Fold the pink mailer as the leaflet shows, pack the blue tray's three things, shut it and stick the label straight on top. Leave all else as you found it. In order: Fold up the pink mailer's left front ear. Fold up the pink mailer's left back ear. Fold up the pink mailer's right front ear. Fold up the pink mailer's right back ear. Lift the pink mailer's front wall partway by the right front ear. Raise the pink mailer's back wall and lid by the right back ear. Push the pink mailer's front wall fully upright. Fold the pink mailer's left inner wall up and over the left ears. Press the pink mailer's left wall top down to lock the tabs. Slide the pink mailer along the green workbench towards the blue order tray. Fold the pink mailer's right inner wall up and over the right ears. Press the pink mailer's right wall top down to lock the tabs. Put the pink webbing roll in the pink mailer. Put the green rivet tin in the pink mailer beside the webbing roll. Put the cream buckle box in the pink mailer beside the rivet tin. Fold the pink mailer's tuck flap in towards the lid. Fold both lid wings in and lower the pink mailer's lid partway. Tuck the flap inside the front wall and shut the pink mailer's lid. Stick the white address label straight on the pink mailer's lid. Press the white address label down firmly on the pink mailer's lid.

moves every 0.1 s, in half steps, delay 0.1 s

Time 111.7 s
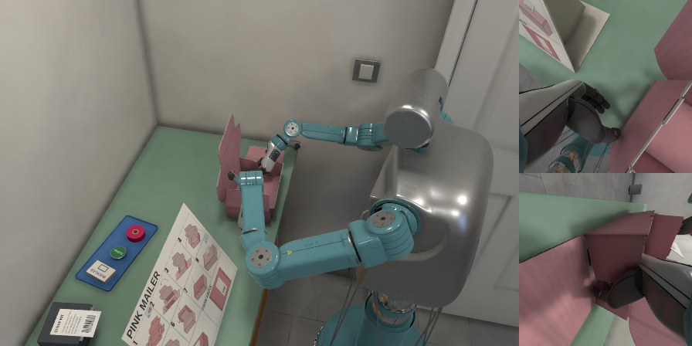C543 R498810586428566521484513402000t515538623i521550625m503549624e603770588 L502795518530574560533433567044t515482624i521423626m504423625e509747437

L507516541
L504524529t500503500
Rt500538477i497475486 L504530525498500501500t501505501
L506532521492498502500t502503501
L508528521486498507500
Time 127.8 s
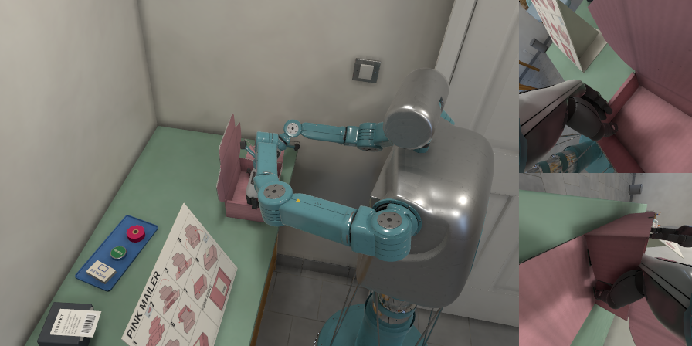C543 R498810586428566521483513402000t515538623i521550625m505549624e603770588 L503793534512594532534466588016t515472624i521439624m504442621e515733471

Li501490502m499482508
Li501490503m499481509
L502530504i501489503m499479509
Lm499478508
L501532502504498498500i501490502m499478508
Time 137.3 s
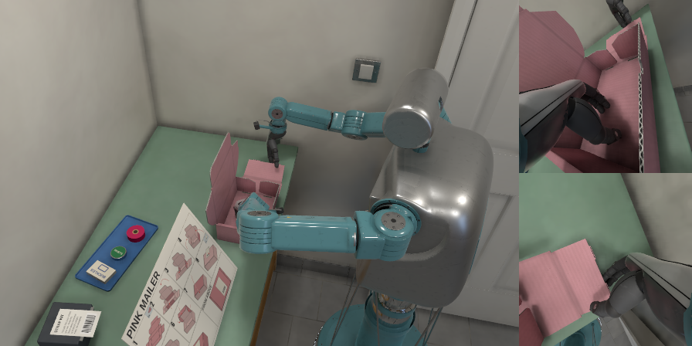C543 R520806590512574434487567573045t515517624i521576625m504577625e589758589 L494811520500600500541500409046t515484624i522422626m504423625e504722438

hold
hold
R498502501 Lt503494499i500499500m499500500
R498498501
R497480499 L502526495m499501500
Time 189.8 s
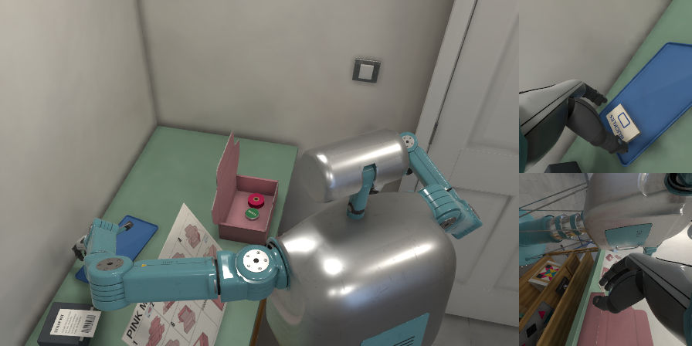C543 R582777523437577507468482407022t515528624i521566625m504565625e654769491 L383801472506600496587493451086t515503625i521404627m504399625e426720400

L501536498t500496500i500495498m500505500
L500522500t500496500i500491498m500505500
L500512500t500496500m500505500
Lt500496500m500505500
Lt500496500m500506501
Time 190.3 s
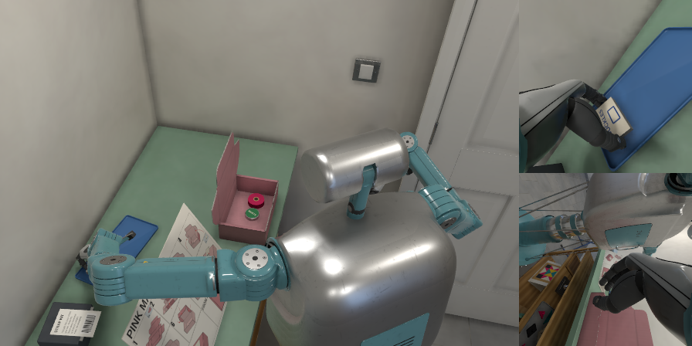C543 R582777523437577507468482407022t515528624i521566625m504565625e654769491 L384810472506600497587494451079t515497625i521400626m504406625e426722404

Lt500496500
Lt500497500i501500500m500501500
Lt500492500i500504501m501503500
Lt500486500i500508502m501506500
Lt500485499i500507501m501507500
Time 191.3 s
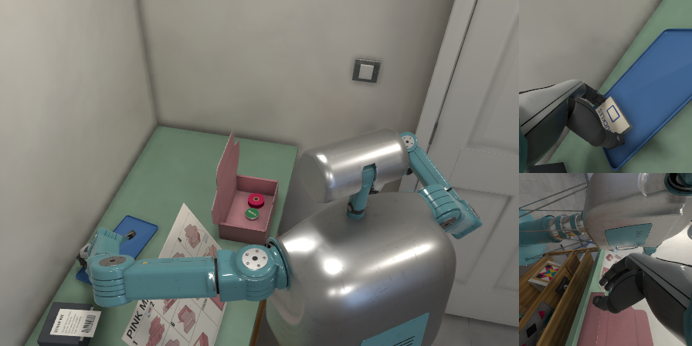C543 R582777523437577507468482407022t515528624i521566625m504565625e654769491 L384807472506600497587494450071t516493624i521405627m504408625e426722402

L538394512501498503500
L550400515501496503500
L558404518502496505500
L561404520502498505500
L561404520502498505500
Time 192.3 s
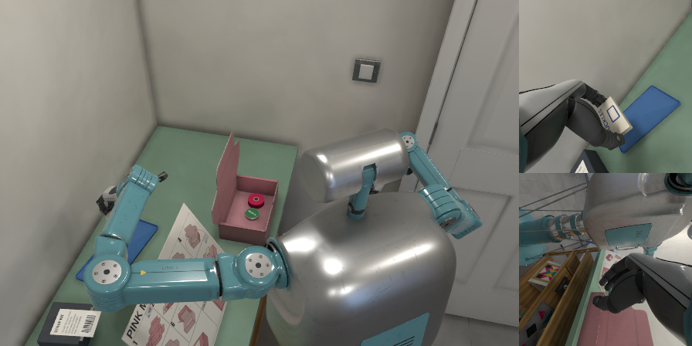C543 R582777523437577507468482407022t515528624i521566625m504565625e654769491 L411751481496600502589504455071t516493624i521406627m504408625e427710397

L578422520501494503500e503458549
L592448518499494502500e505460554
L606472517500492500500e507462560
L611488515501492498500e514460569
L612496513499492497500e520460576
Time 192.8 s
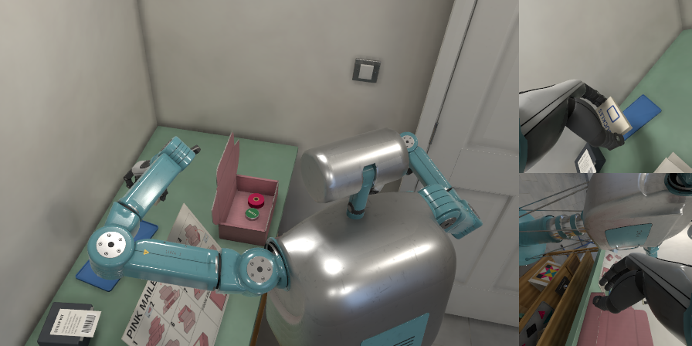C543 R582777523437577507468482407022t515528624i521566625m504565625e654769491 L432737486494600503591507459071t515493624i521406627m504408625e428702408

L614498514499492497500e530442576
L614498514499492497500e546424576
L614498514499492497500e562414574
L614498514497492497500e577410570
L611498515497492497500e589414566
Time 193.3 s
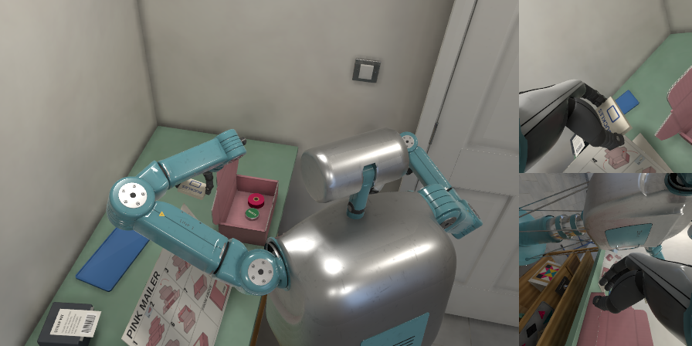C543 R582777523437577507468482407022t515528624i521566625m504565625e654769491 L463736490495600502594506466071t515493624i521406627m504408625e438685428

L608504516499492497500e588438568
L593528527500494496500i500499500m500508500e573478575
L574556540498496495500
L548578551497500492500
L529590554499502493500i500502500m500510499
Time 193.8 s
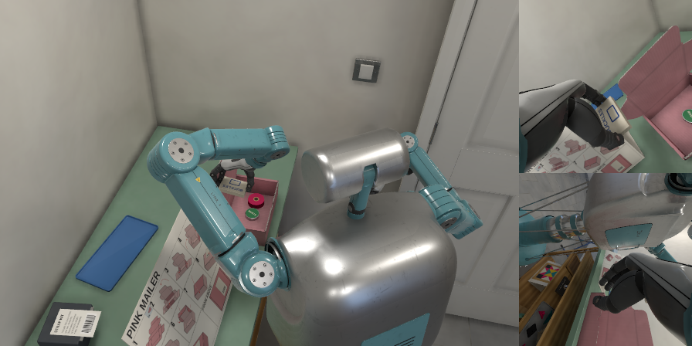C543 R582777522437577507468482407022t515528624i521566625m504565625e654769491 L489742497497600500596503473071t515492624i521404627m504407625e459673449

L518596555499504493500t500487499
L518596555499504491500
L516598555499502491500
L513600551501502494500
Re499500502 L509604541502502496500e506592537
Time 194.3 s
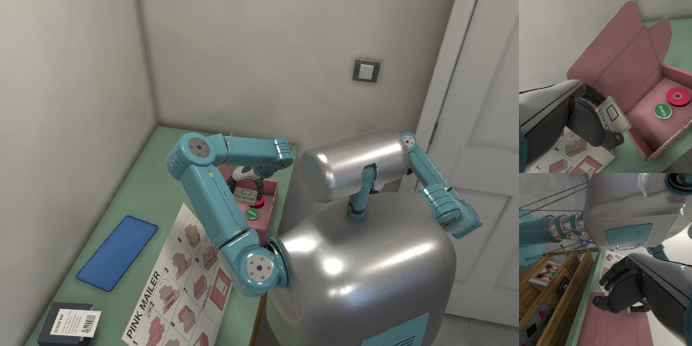C543 R582777523437577507468482407022t515528624i521566625m504565625e654769491 L495767511504600498596495471071t516491624i521404627m504407625e464689465

L503600528501502498500e495596526
L499566513e494566513
hold
hold
hold
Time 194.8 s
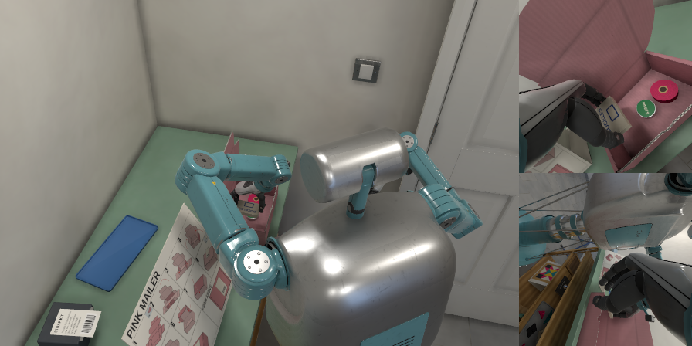C543 R582777523437577507468482407022t515528624i521566625m504565625e654769491 L497786517506600498595494470071t516491624i521404627m504407625e465707471

L497548503501500498500e495540502
L495592502e499580508
L496598500e497592503
L497576501e502576501
L498554499
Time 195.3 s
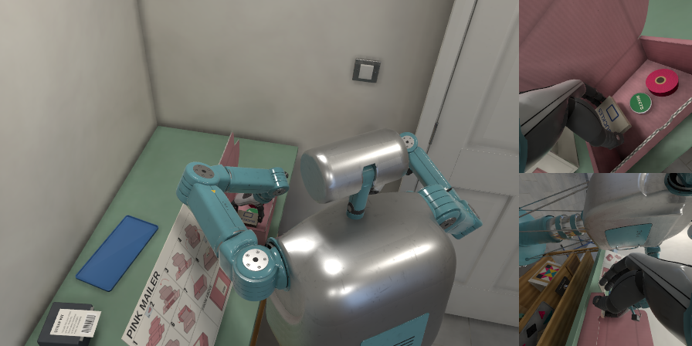C543 R582777523437577507468482407022t515528624i521566625m504565625e654769491 L496801518507600497595493470071t516491624i521404627m504407625e465720472

L498540499
L500522500
hold
hold
Lt500490500m500508500
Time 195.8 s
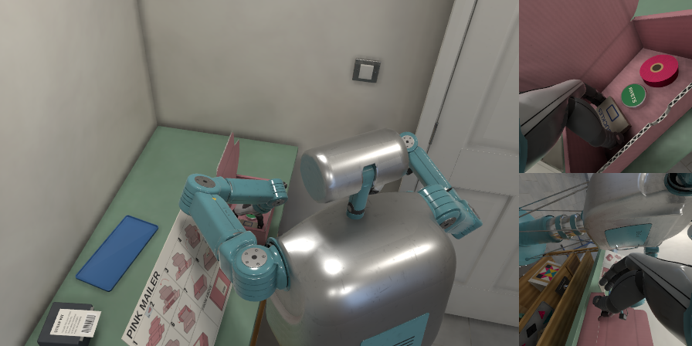C543 R582777523437577507468482407022t515528624i521566625m504565625e654769491 L496810518507600498595493470071t516491624i521404627m504407625e466727472

Lt500497500i500501500m500503500
Lt500501500i500499500m500499500
Lt500501500i500498500
Lt500502500i500498500m500498500
Lt500502500i500498500m500498500
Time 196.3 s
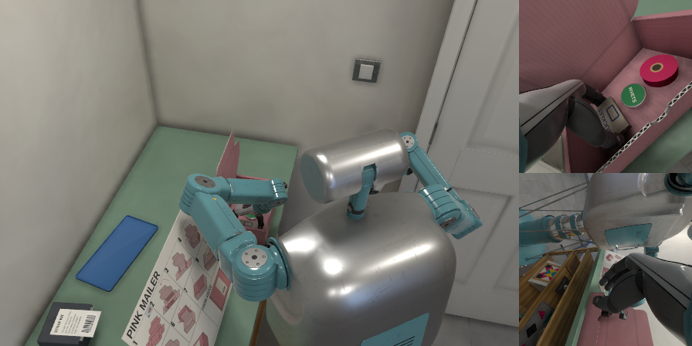C543 R582777523437577507468482407022t515528624i521566625m504565625e654769491 L496810518507600498595493470075t516493624i521402627m503405625e466727472

Lt500507500i500496499m500494500
Lt500511500i500495498m500495500
Li500494498m501497500
Li500495498m501498500
hold
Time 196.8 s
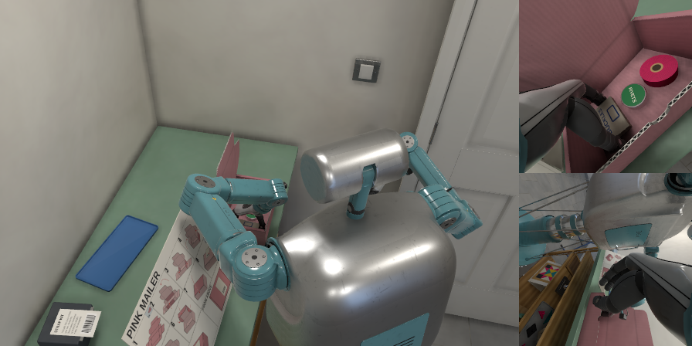C543 R582777523437577507468482407022t515528624i521566625m504565625e654769491 L496810518507600498595493470091t516505624i521399626m504399625e466727472

Li500497499
Li500498499
L500492500i500499500
L500480500i500500499
L500454500i500500499m500502500
L500434500i500502499m500503500
L500450500
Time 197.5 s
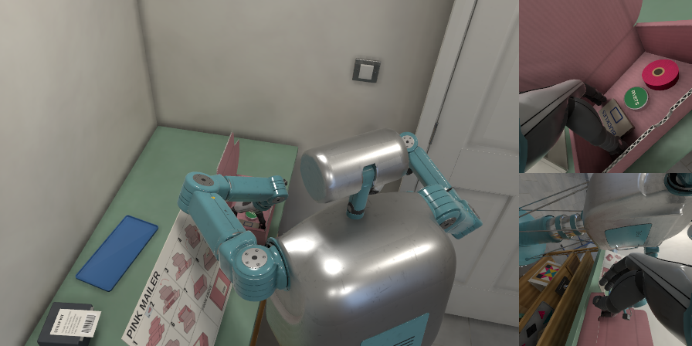C543 R582777523437577507468482407022t515528624i521566625m504565625e654769491 L496803518507600498595493470090t516505624i521401625m504400625e463722471

hold
hold
hold
hold
Rt500497500i501503500m500504500 L505462498t499497500i500504500m500503500e502472501
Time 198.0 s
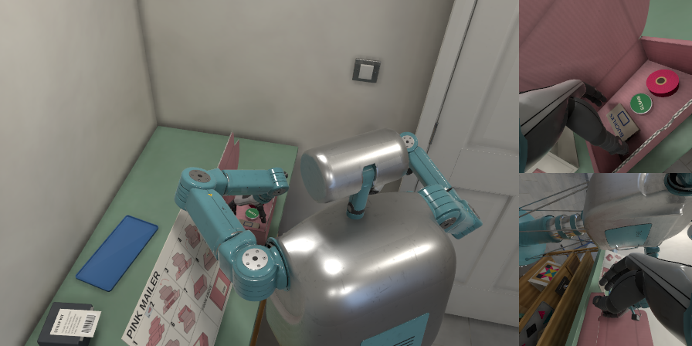C543 R582777523437577507468482407022t515528624i521566625m504565625e654769491 L496799518507600498595493470088t516505624i521402625m504401625e463721471

Rt500491500i501509500m500509500 L512422498t499491500i500510500m500509500e502450501
Rt500486500i500514500m500514500 L517404501502506501500t500488500i500513500m500512500e501444498
Rt500484500i500515500m500515500 L521408502504514502500t500489500i500513500m500512500e502448496
Rt500489500 L523410508509524504500t500489500i500513500m500512500e498444490
L528412512513532506500t500489500i500512500m500512500e497446488
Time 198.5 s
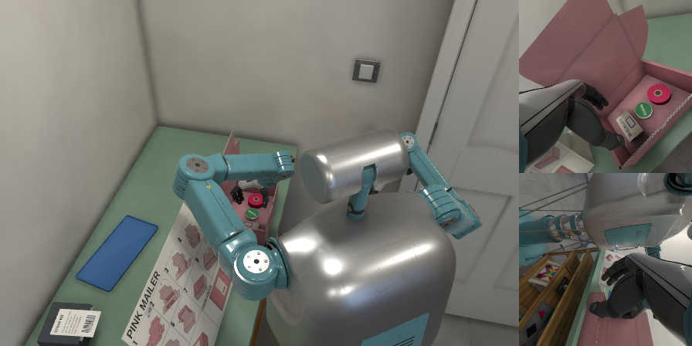C543 R582777523437577507468482407053t515513624i521581625m504581625e654769491 L500778518506600500593495463061t515493624i521417625m504415625e463710470

L531412513515538504500t500490500i500511500m500512500e496448485
L532414516517542505500t500490500i500504500m500507500e496450483
L532414518519544506500t500492500i500504500m500505500e493452480
L529418514517542505500t500497500m500503500e491454476
L518450508510526502500i500499500m499500500e492474483
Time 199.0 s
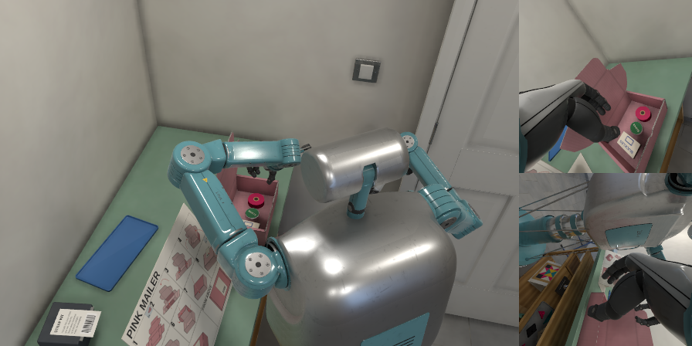C543 R582777522437577507468482407060t515509624i521584625m504584625e654769491 L508755523503599514573508432034t515478625i521429625m504429625e462696466

L507482505504510502500t501492498i500505499m500503499
Lt500498500i500501500m500501500
Lt500493499i500504500m500502500
Lt500501500i500498500m500499500
R500490500e501488498 L501492498t500502500i500499500m500500501e492520503
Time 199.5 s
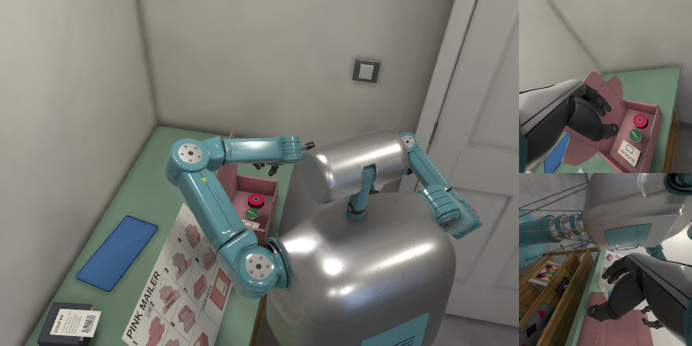C543 R582777523437577507468482407060t515509624i521584625m504584625e654769491 L510750524503598517567511426026t515473624i521433625m504431625e461692464

R500476500e501472498 L501476498e487532505
R501460498e499460497 L498458499e490526502
R501450498e498454499 L500450500e496518500
R500446500e499452502 L500446500m500500499e500512500
R500454500e498456499 L500454500e503504499
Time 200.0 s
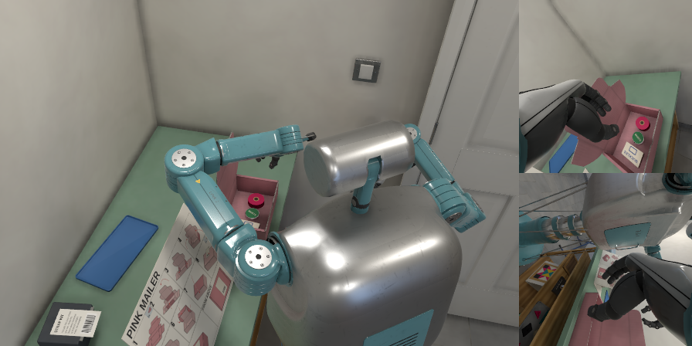C543 R582767522437577507468482407060t515509624i521584625m504584625e654762491 L510740523503598517567511426029t515475624i521431625m504431626e459697465

R500458500e499458497 L500460500e503500497
R500460500e499458497 L500462500e505498498
R500462500e499460497 L500462500e508502497
R499464502e497460497 L501464503e510510498
R499470502e496462494 L501472503e512516497
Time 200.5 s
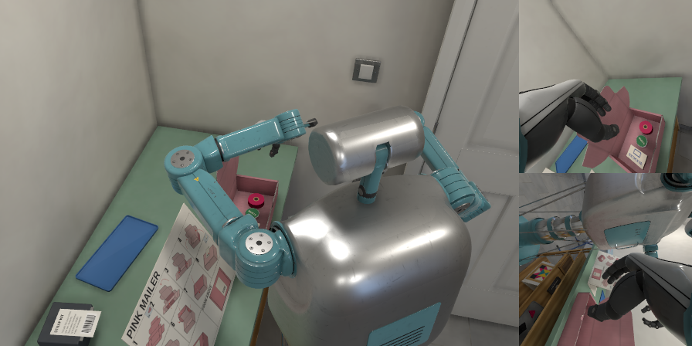C543 R582755522437577507468482407060t515509624i521584625m504584625e654748491 L510728524503598517567511426029t515476624i521431625m504431625e461698464

R500484500e498474495 L499486502e514530497
Le509530499
hold
hold
hold
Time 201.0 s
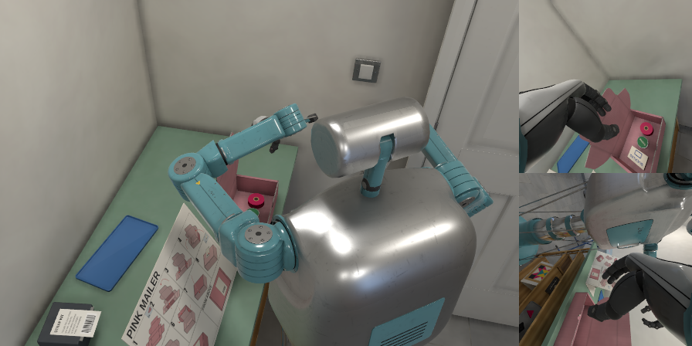C543 R582753523437577507468482407060t515509624i521584625m504584625e653745490 L510727524503599517567511426029t515476624i521431625m504431625e463703464

hold
B501498504
L500500500 B504493514
B509487526
B513481537
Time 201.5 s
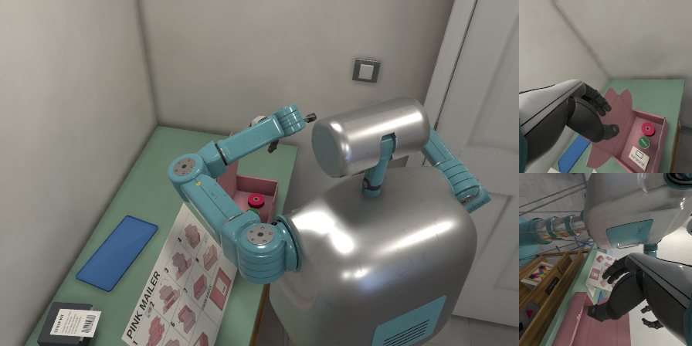C543 R580753524437577505470482406060t515509624i521584625m504584625e653745493 L508726524502598517569511428029t515476624i521431625m504431625e463703463

B517477548
B520473557
B522469564
B524467570
B526466574
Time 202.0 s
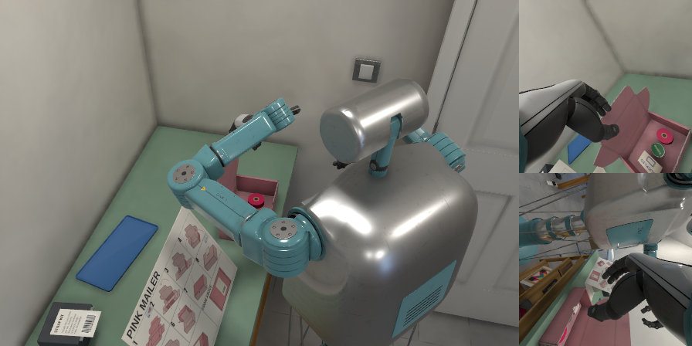C543 R565753542437577492491482402060t515509624i521584625m504584625e644745523 L495726526499598517582511445029t515476624i521431625m504431625e463703458

B527465575
B527465574
B526466572
B523468567
B521471561
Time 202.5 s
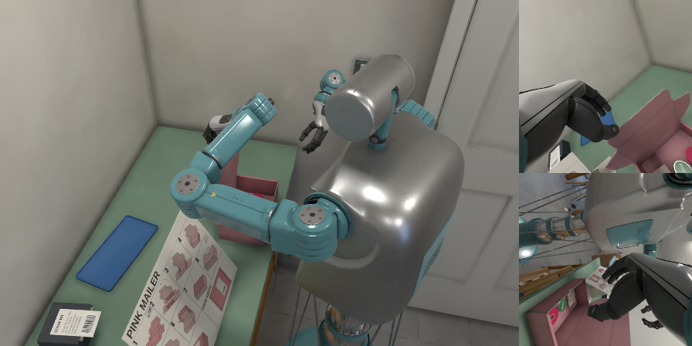C543 R540753560442577474519482403060t515509624i521584625m504584625e620745564 L476726524494598516595511470029t515476624i521431625m504431625e466703450

B518475553
B515480543
B511485532
B507490520
B502496509
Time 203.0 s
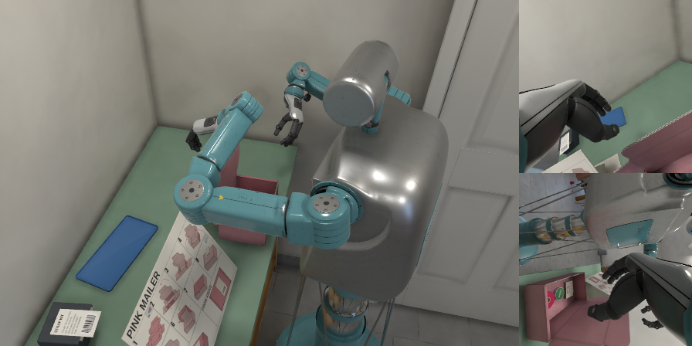C543 R522753566447577464535482408060t515509624i521584625m504584625e597745587 L465727520491598515599511487029t515476624i521431625m504431625e469703444

hold
hold
hold
hold
hold
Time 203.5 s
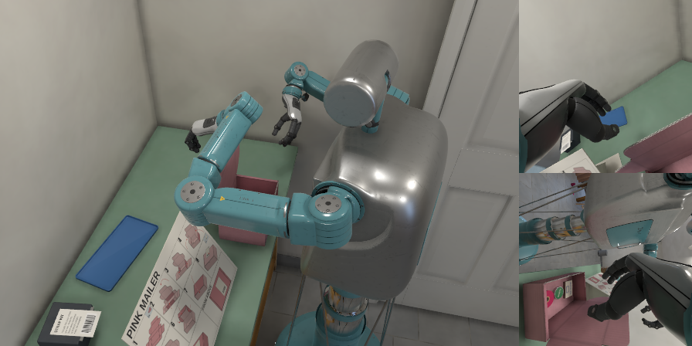C543 R522753566447577464536482408060t515509624i521584625m504584625e597745587 L465726520491598515599511487029t515476624i521431625m504431625e469703444

hold
L510510488518506505500e489504461
L518520478538512508500e484518423
L522524471544516507500
L523524471544516507500
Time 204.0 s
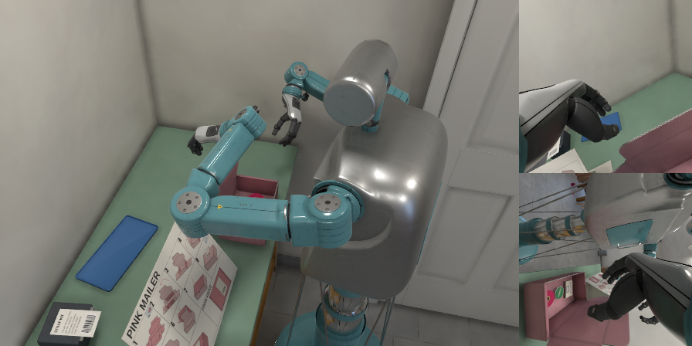C543 R522753566447577464536482408060t515509624i521584625m504584625e597745587 L468729518488594532597518484029t515476624i521431625m504431625e467704436

L523526475545516509500
L522526478545516509500e520568410
L518536482539514507500
L513542489532512506500
L507530496520506504500
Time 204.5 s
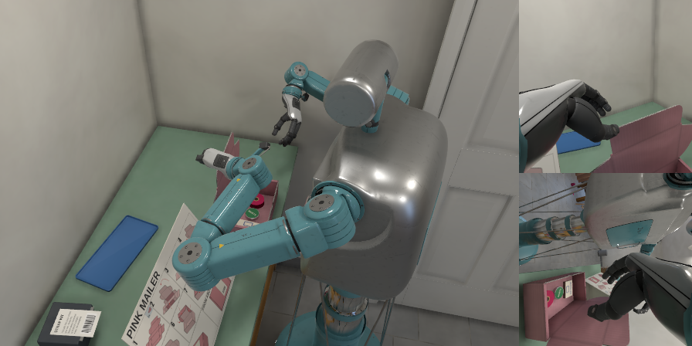C543 R522753566447577464536482408060t515509624i521584625m504584625e597745587 L473736513488574566593532480029t515476624i521431625m504431625e471721413

L504512500507502501500
hold
hold
L497514513t500498500i500501500m500502500
L495528527t500496500i500504500m500504500
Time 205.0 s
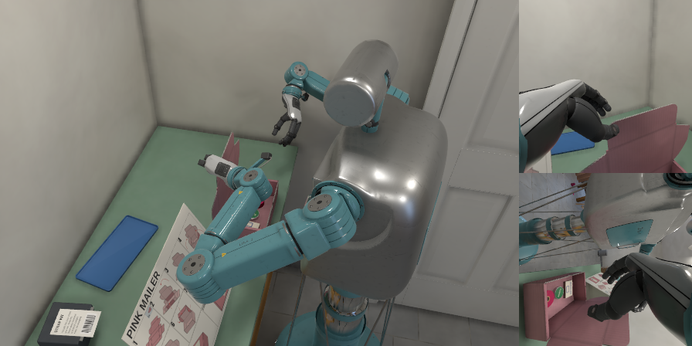C543 R522753566447577464536482408060t515509624i521584625m504584625e597745587 L474739513489570571592534481029t515476624i521431625m504431625e473725408

L495536534m500504500
L495534531t500497500i500504500m500504500e504514525
L498520519t500497500i500504500m500504500
Lm500504500
Lt499497500i500504500m500505500
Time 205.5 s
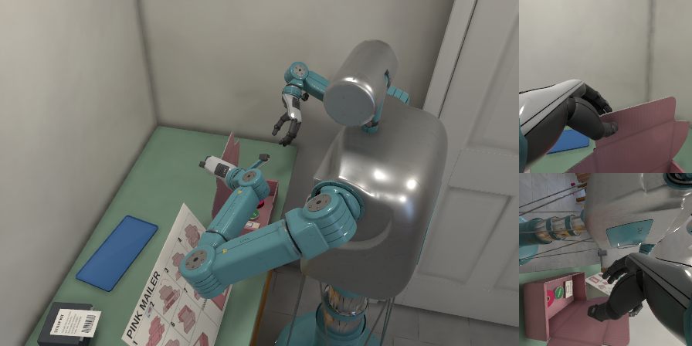C543 R522753566447577464536482408060t515509624i521584625m504584625e597745587 L473746520489570571592534480018t516471624i521437625m504437625e474729414

Lt499497500i500504500m500505500
Lt500497500i500504500m500505500
Lt500497500i500504500m500505500
Lt500496500i500504500m500505500
L502500499501500502500t500496500i500504500m500505500
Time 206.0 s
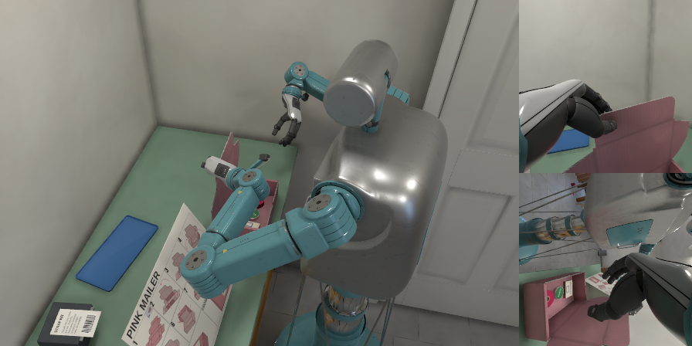C543 R522753566447577464536482408060t515509624i521584625m504584625e597745587 L473746520489570571592534481008t515467624i521443625m504444625e474729414

L510500497503500510500t500496500i500504500m500504500
L518502496504500518500t500496500i500505500m500503500
L527506496506500526500t500499500i500501500m500501500
L532512493506500530500t501493498i500505498m500502499
L535516494507500532500t501486494i499510495m500504497e518530505
